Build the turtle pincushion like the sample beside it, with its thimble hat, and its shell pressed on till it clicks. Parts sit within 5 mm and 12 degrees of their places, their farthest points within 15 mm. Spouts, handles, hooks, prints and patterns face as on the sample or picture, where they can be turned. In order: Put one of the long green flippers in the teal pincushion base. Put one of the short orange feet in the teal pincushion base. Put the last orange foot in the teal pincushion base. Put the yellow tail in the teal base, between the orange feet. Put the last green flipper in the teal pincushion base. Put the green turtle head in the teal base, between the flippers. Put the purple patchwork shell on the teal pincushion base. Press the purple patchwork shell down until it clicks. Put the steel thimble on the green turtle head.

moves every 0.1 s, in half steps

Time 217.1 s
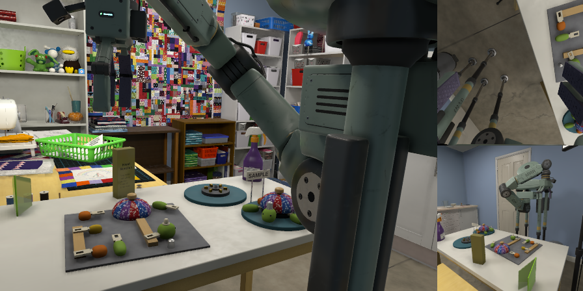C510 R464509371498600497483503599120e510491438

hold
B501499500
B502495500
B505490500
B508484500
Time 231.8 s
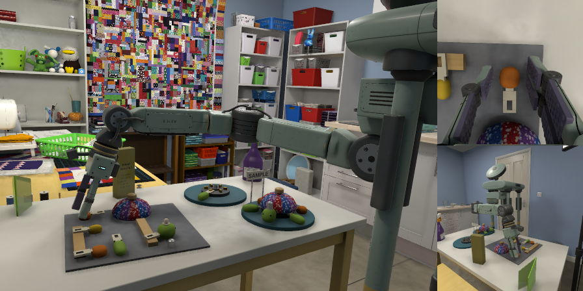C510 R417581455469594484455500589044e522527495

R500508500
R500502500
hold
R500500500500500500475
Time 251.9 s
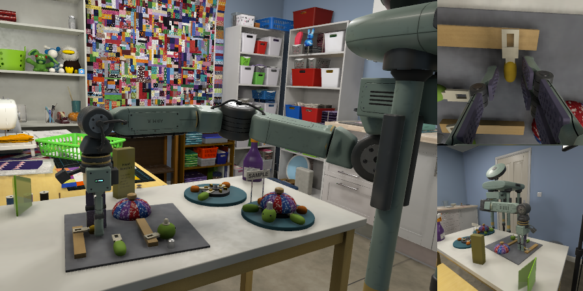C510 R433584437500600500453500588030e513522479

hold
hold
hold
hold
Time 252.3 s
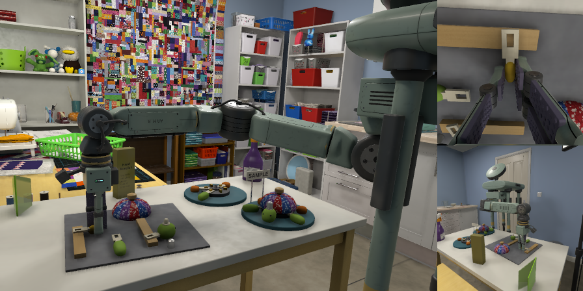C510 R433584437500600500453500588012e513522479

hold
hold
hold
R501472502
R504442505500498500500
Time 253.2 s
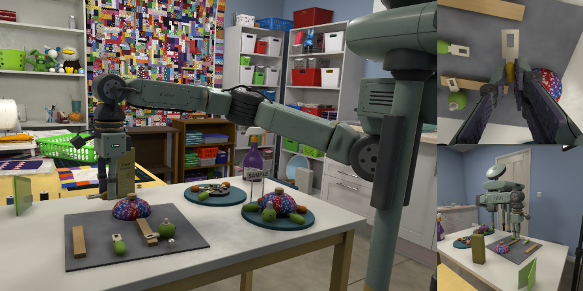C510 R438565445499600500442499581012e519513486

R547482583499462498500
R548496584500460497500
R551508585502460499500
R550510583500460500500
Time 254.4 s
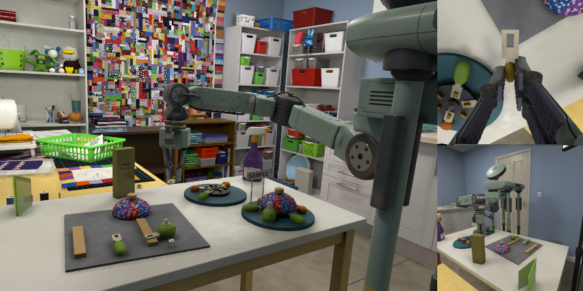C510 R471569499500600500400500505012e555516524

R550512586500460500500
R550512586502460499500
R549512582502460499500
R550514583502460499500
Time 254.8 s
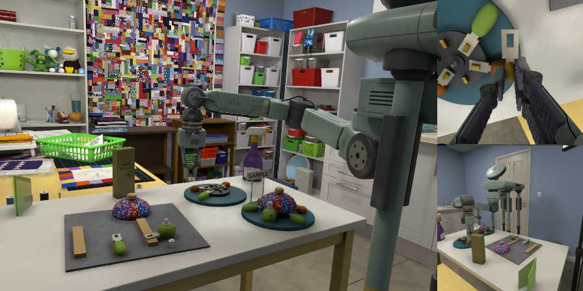C510 R481571516500600500403500476012e569519530

R550514583500460500500
R549516582499460498500
R539518566500468500500
R529518551502476499500
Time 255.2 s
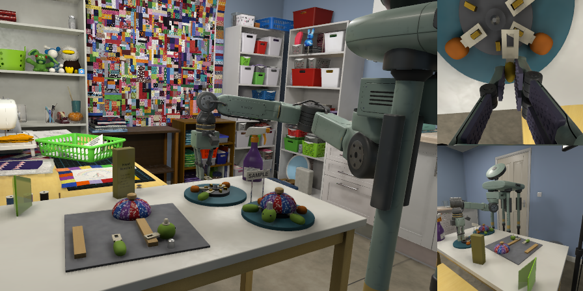C510 R491575531499600500412499453012e580523534

R514512527
hold
R500500500500500500500
hold
hold
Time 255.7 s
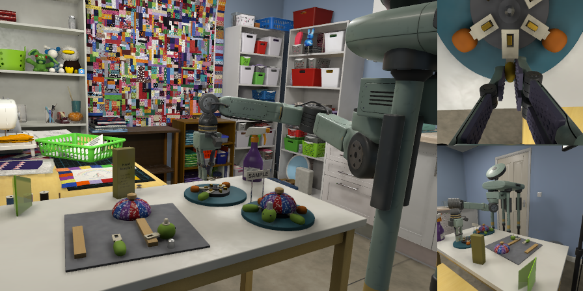C510 R492576534500600500414500450012e582523534

R500508503
R497516505
R498520504
R500516503
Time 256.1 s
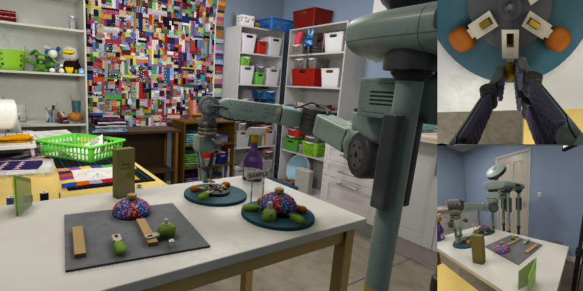C510 R492578534500600500414500450012e582525534

R501512502
R498510501
R500512500
R500510500
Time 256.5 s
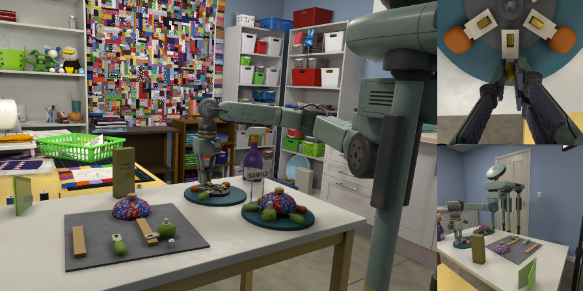C510 R492581535500600500414500450012e582526534

R500508500
R500506500
hold
R500502500
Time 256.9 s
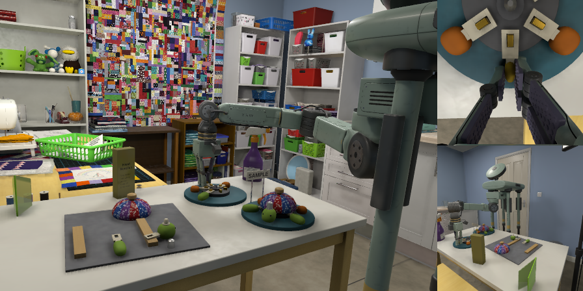C510 R492582535500600500414500450012e582527534

hold
hold
R500500500500500500518
hold
hold
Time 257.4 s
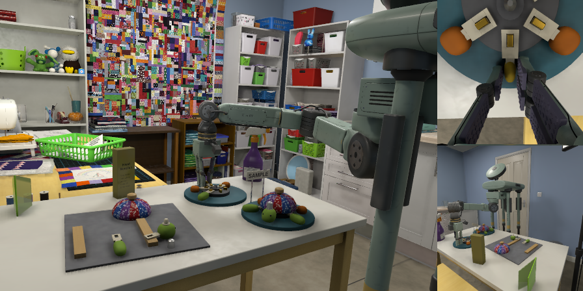C510 R492582535500600500414500450022e582527534

hold
hold
hold
R500486497
R498458494
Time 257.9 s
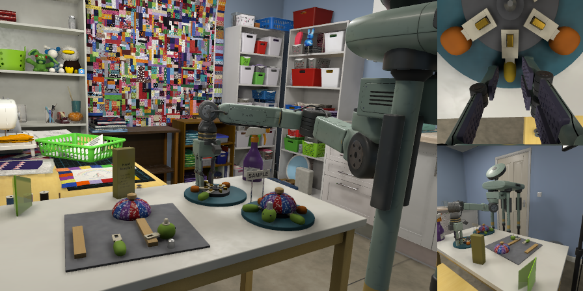C510 R492582535500600500414500450030e582526534

R492444471500500500510
R479452437e472478492
R471470405500502500500e461490490
R467486390e453490487
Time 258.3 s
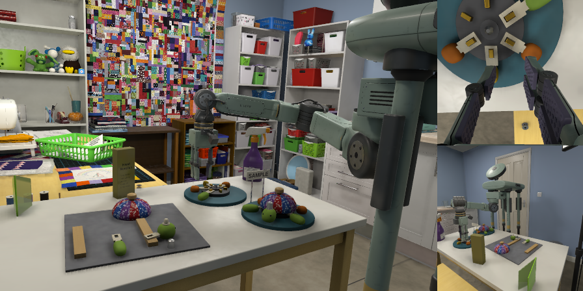C510 R488572523500600500413500450040e577522533

R466496389500502500500e449494485
R467500390500502500500
R464500387
R467500387500502500500
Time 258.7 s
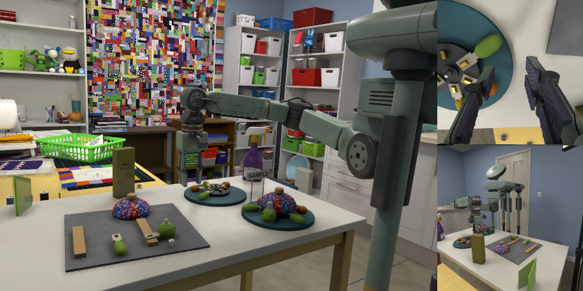C510 R481572500500600501413500451040e565520529

R467500390
R466500389497502500500
R467498390497504500500
R466498389
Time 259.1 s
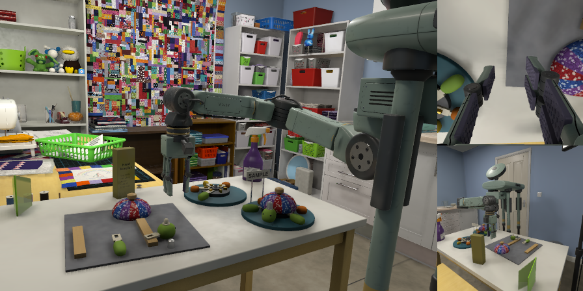C510 R474572480500600500412500453040e551519522

R466498389500502500500
R466498389
R467498387
R467500390498502501500
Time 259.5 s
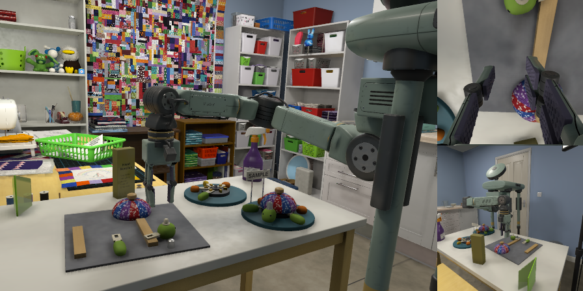C510 R466571454501600501411501454040e536517510

R466500389
R466500389500502503500
R467498387501502502500
R467498390500502500500
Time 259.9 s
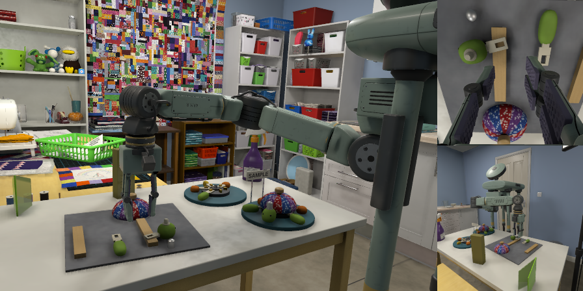C510 R460571433500600500411500455040e522516494

R470504403498502501500
R477514428
R486516457
R495510481
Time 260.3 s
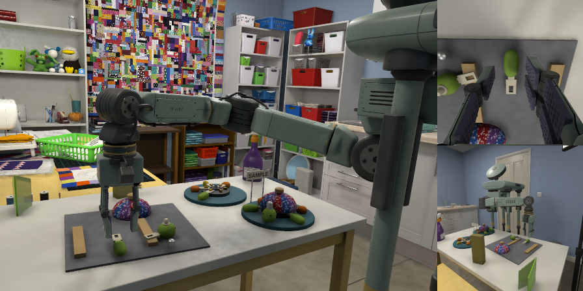C510 R454573414500600500410500456040e515518480

hold
hold
hold
R501518502
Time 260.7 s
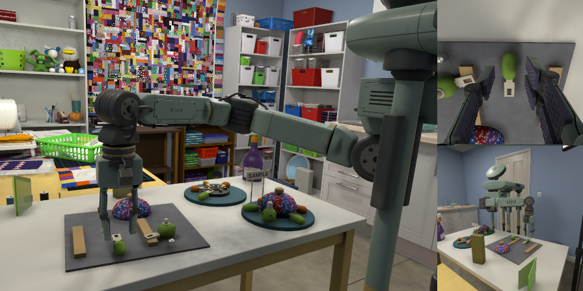C510 R453573414500600500410500456040e515518480

R503534500
R503544500
R500540500
R500530503
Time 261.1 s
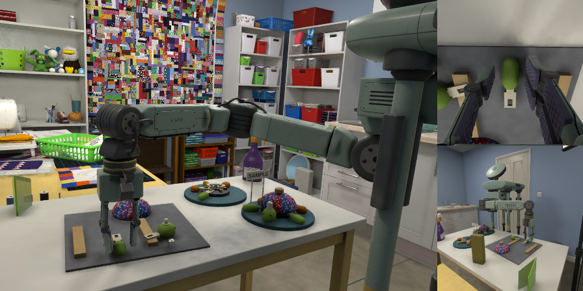C510 R454581414500600500410500456040e514522481

R500520500
hold
hold
hold
R500500500500500500476
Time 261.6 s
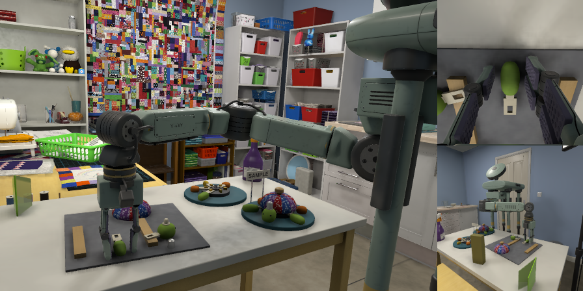C510 R454584414500600500410500456040e514523481

hold
hold
hold
hold
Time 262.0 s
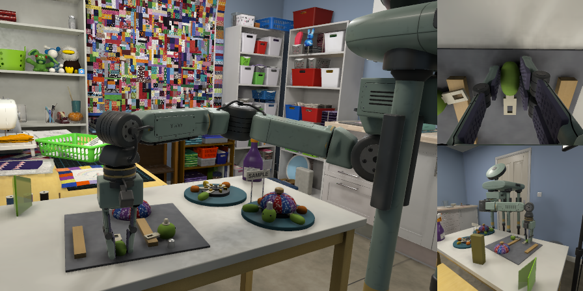C510 R454584414500600500410500456024e514523481

hold
hold
hold
hold
hold
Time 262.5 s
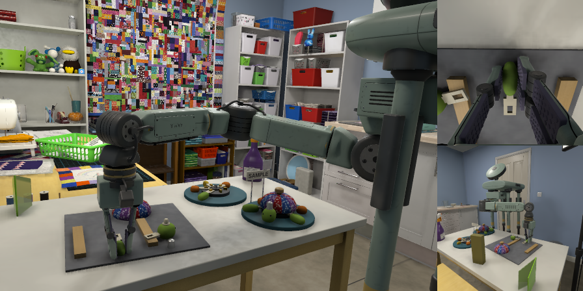C510 R454584414500600500410500456019e514523481

R503474503
R507450512500498500500
R525436537500490500500
R542442561500480500500
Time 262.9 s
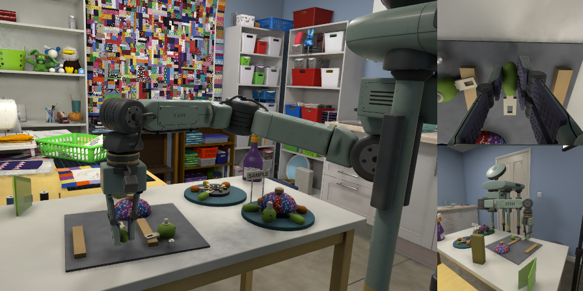C510 R456576417500600500411500454019e516519484

R553452581500476500500
R561466587500474497500
R562474591500472497500
R562476591502472499500
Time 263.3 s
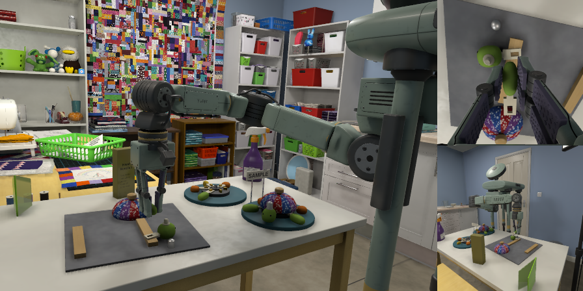C510 R468567434500600500421500438019e528515501

R562476591502472499500
R562476589500472497500
R561476590500472497500
R561476590499472498500
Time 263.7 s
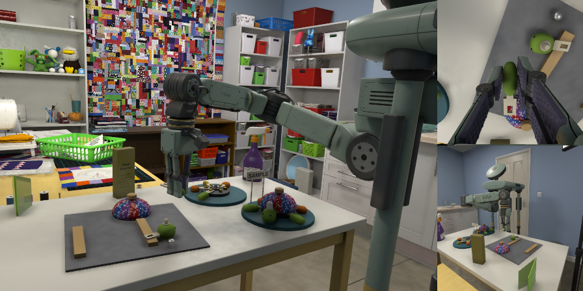C510 R480563450499600500433500426019e544514516

R561476590500472500500e590486553
R562476589502472499500e596480548
R564474590500472497500e594490542
R561474590500474497500e596488535
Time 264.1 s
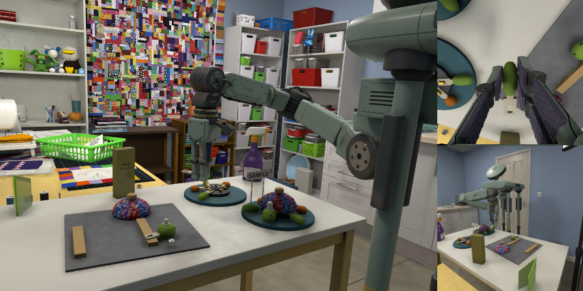C510 R494557471499600500452500412019e564512527

R560476593500474497500e602478527
R562476589502472499500
R561476587502472499500e596492517
R559476588500472500500e597486508
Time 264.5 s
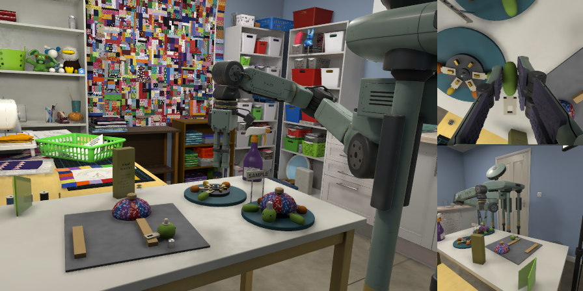C510 R507552489499600500470500405019e585510531

R561474590499472498500e593496506
R562478589500474497500e583508504
R561492590502474499500e587500496
R557510585502474499500e581506495
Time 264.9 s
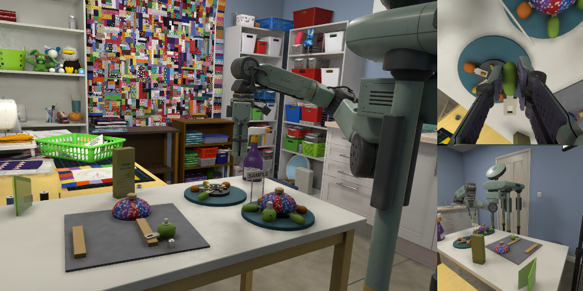C510 R520548508499600500489500401019e604509532

R546544569502478499500e565530501
R531580547500486500500
R515604524500492500500
R506604508
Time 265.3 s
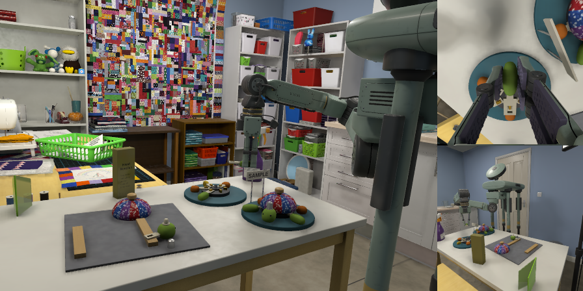C510 R527562519499600499500499400019e615519532

R500586500
R500564500
R500534500
hold
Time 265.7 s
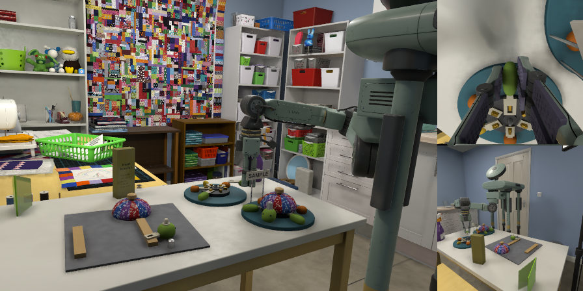C510 R528576519500600500501500400019e616526533

R500500500
hold
R497500500
R489504499
R482510500
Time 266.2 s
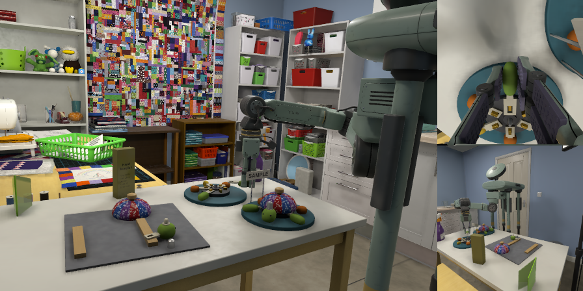C510 R527576519499600500501500400019e616526533

R477514501
R479512499
R486510499
R494510499
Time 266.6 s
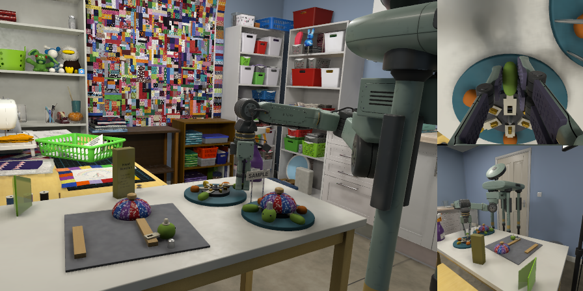C510 R523579519500600500501500400019e611527534

R500510500
R500510500
R500510500
R500510500
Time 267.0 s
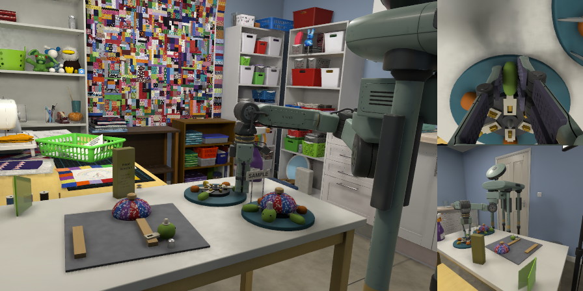C510 R523581519500600500501500400019e611528534

R500508500
R500506500
R500504500
hold
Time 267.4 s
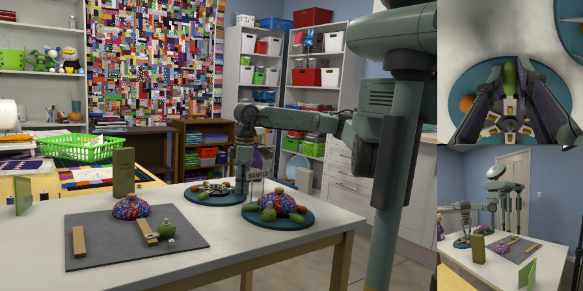C510 R523582519500600500501500400019e612529534

hold
hold
R500500500500500500519
hold
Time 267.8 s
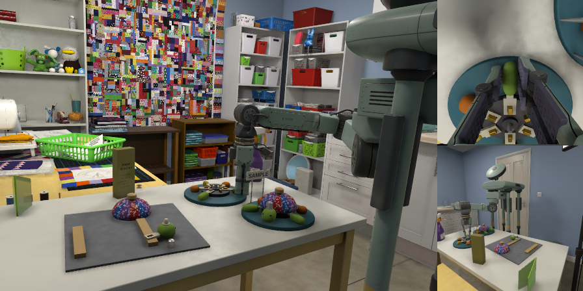C510 R523582519499600500501500400023e612529534

hold
hold
hold
hold
R500486500
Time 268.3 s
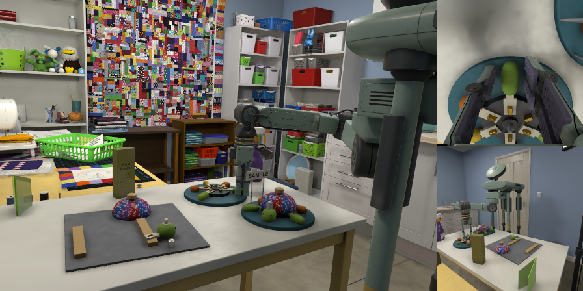C510 R523582519499600500501500400038e612529534

R500460500
R497430497500502500513
R496406493502504499500
R493396485500512500500
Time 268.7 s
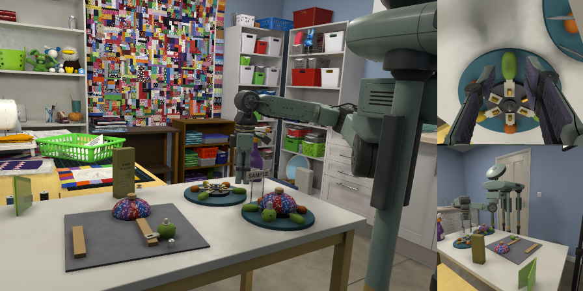C510 R522572518499600500500500400039e610522534

R485398476500520500500
R481414467499528498500
R476440458499534498500
R476470455500538500500
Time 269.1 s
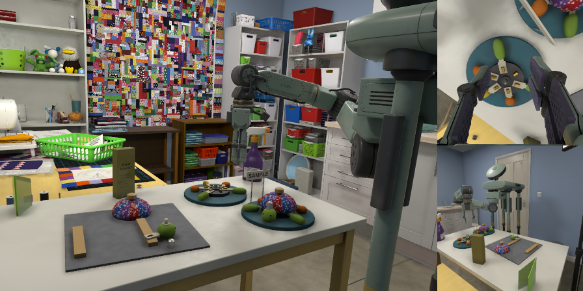C510 R519553513500600500484500401051e604510532

R473488455500540500500
R473500455500538500500
R473508455500538500500
R475510453500538500500
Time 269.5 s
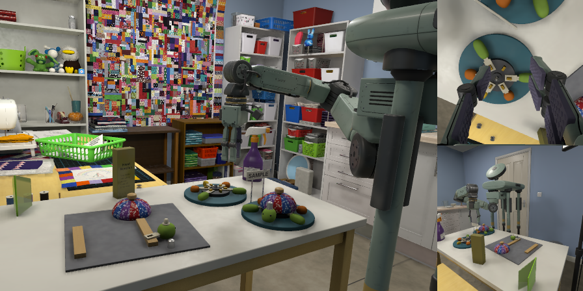C510 R514550503500600500457500410051e597504530

R475510453498538501500
R475510453498538501500
R473508455500538500500e458498496
R473508455500538500500e455506498
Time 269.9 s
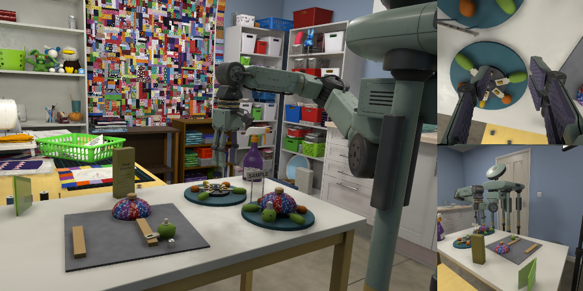C510 R507552492500600500431501427051e589501529

R473510455498538501500
R475510453500540500500e460492492
R476508455500538500500e457506494
R473510455500538500500e454510494
